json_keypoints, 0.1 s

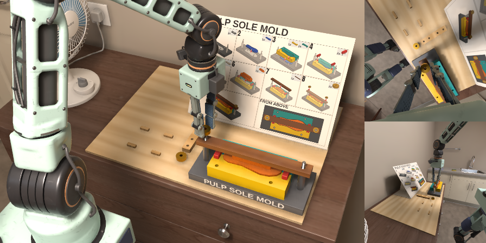R 414 -136 158, 0 1 -100, 96 -29 0, 29. Base. Camera -317 -475 896, 65 36 -67, 42 -90 -8
{"arm": {"points": [414.0, -137.2, 278.2, 390.6, -128.6, 158.3, 437.3, -143.0, 158.1]}, "base": [0.0, 0.0, 0.000]}

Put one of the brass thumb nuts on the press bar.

{"arm": {"points": [414.0, -137.2, 273.2, 395.2, -130.0, 153.3, 432.7, -141.6, 153.1]}, "base": [-0.1, -0.1, 0.000]}
